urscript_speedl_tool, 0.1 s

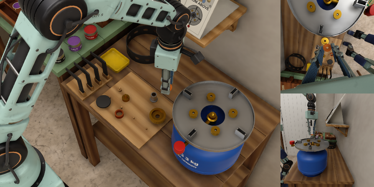R 62 950 691, 0 100 0, -27 0 -96, 28. Camera 1214, -2 82 57, 100 2 0

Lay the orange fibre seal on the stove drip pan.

speedl(in_tool([0.207, 0.083, -0.039, 0.00, 0.03, -0.54]), a=5)
rq_move(254)
